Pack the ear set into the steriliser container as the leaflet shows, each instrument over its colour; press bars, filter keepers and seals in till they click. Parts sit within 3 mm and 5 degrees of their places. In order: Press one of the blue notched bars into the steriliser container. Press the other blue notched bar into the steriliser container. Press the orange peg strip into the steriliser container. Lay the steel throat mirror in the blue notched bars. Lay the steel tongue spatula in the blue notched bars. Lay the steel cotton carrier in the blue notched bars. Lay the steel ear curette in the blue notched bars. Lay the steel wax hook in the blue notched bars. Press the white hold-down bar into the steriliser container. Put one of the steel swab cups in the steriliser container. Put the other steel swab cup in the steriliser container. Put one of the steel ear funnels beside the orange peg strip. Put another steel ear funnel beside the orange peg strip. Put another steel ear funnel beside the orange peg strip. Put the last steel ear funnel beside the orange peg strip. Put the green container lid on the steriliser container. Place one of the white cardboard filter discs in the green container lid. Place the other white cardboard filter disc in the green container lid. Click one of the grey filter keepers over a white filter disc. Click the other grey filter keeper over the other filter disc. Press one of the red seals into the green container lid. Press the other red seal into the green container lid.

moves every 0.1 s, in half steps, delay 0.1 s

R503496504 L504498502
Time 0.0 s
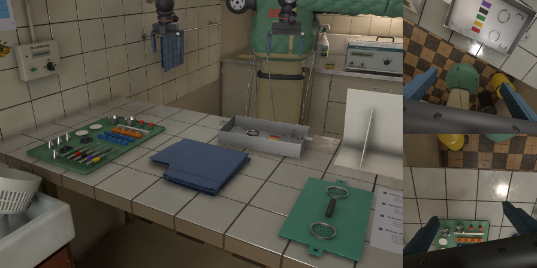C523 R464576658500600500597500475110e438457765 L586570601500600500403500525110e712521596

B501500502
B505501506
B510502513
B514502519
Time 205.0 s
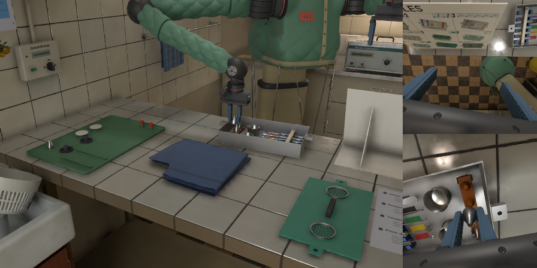C523 R537632578500600500409500542025e440527643 L661552548500600500426500567110e775515599

hold
hold
R503506504
R503516504
R501530503
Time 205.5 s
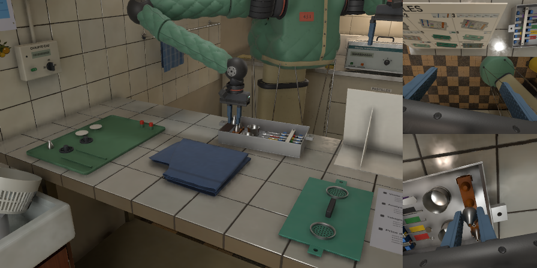C523 R536633578500600500409500542025e440527643 L661552548500600500426500567110e775515599

R502538501e507508468
R502534501498500499500e509504469
R501526503
R501518503
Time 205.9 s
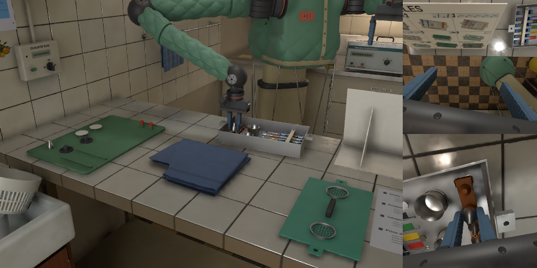C523 R536640578500600500409500542025e442528639 L661552548500600500426500567110e775514599

R501510503
R501504503
hold
hold
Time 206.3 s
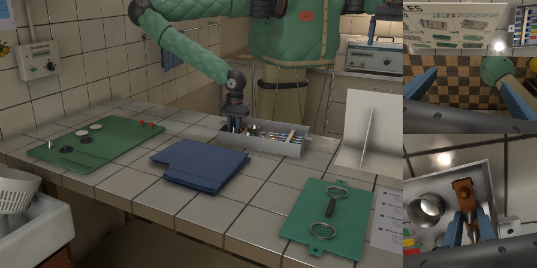C523 R536644578500600500409500542025e442529638 L661552548500600500426500567110e775514599

hold
R503496504500500500510
R503496504500500500507
hold
hold
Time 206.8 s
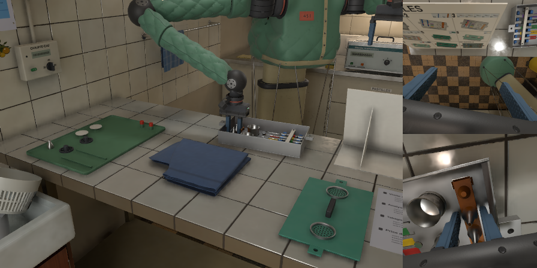C523 R536644578500600500409500542035e442529638 L661552548500600500426500567110e775514599

R501492503
R501480503
R502460501
R501436503
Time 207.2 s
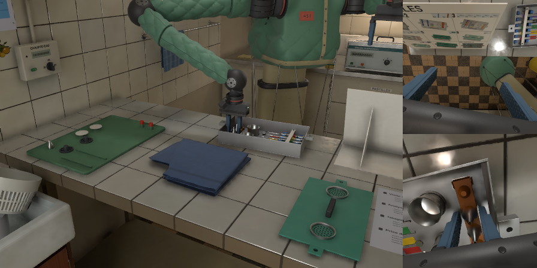C523 R536642578500600500409500542032e442528639 L661552548500600500426500567110e775514599

R490422502500498500500
R473420500500494500500
R443436493500488500524
R405460488500482500500
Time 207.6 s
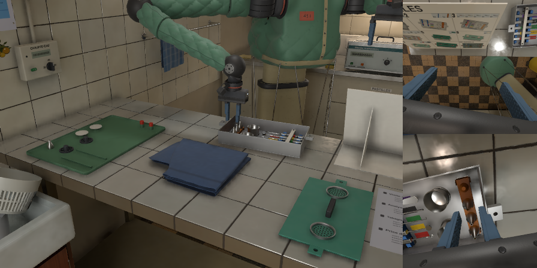C523 R534628578500600500408500540032e439525648 L661552548500600500426500567110e775514599

R381484486500478500500e489490580
R373494485499476502500e491498570 Le494500495
R371498484499476502500e495498558
R368496482499474502500e495494549
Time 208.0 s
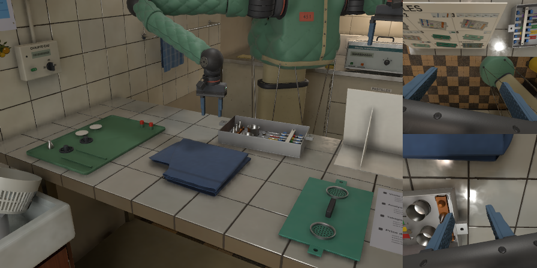C523 R510623575501600500403501525056e436522667 L661552549500600500426500567110e775514599

R369498485500474500500e501494538
R374496483499476502500e500494527
R371496484499476502500e500494518
R367496484499474502500e501498507
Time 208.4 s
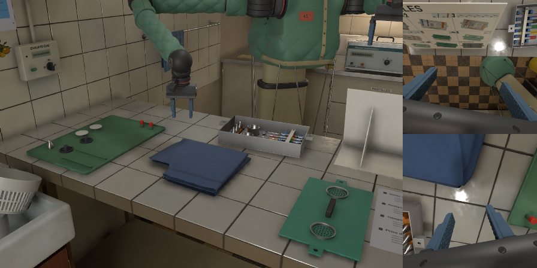C523 R482623570501600500400501507056e435520679 L661552548500600500426500567110e776514600

R370498485499474502500e500502500
R369498485499474502500e500506491
R373498485499476502500e500504482
R369500485499476502500e499504475
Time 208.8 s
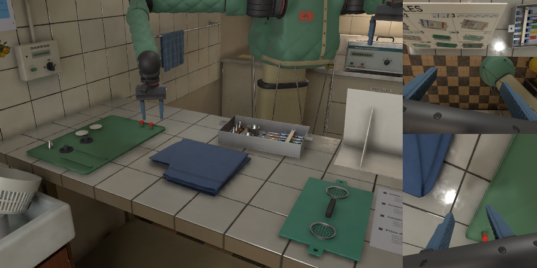C523 R453623566501600500401501488056e435520683 L661552548500600500426500567110e775514600

R370502483499474502500e499506466
R370502483499474502500e499508454
R373504485499476502500e500508448
R371506484499476502500e502508438
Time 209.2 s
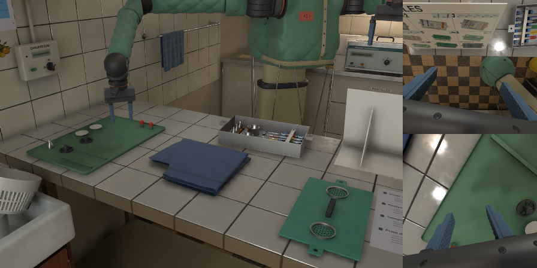C523 R424624562501600500405501469056e435521680 L661552548500600500426500567110e776514600

R373506485499474502500e506514431
R372508482499474502500e505516420
R372508482499476502500e509514408
R372508482499476502500e515518395
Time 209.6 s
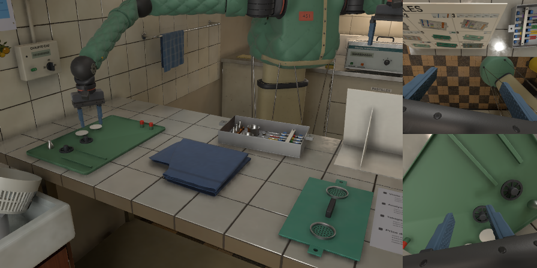C523 R396627558501600500412501452056e436523670 L661552548500600500426500567110e776514600

R378508485501476503500
R387508485501478503500
R410512488498482504500
R437522492498486504500
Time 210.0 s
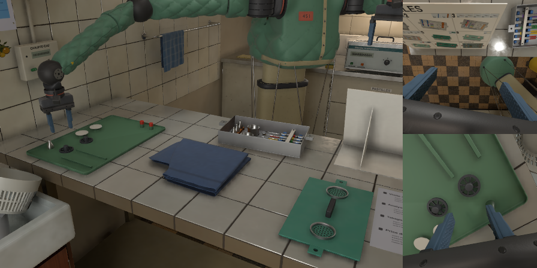C523 R369630555502600501422502437056e439526649 L661552548500600500426500567110e776514600

R461526498501490503500
R487522498
R502512501499500502500
R504502505
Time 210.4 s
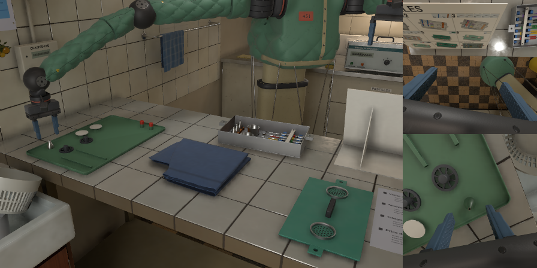C523 R358636553501600500427501432056e443530634 L661552548500600500426500567110e776514600

hold
hold
hold
R505502503500500500480
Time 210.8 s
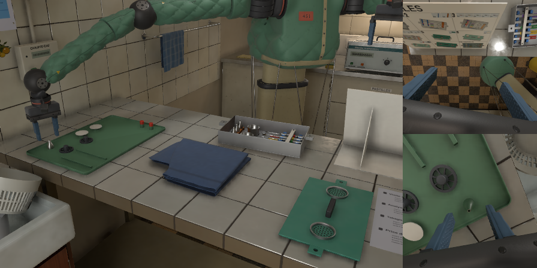C523 R358637553500600500427500432056e444531634 L661552548500600500426500567110e776514600

R504512505
R506518505
R506520505
R504520505
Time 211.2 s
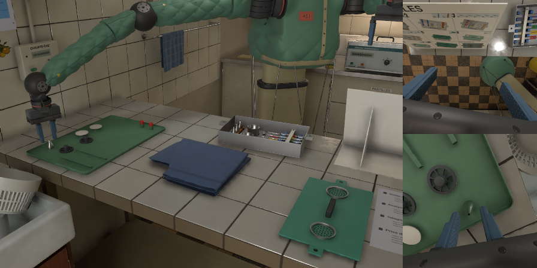C523 R358640552500600500427500432036e445533632 L661552548500600500426500567110e776514600

R504520505
R506516505
R505510507
R504502505
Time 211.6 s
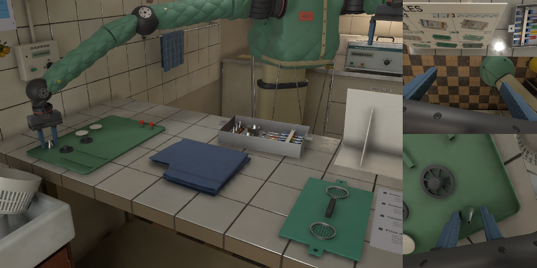C523 R358646553501600500427500432036e446536628 L661552548500600500426500567110e776514600

hold
hold
R506492505500500500465
hold
hold
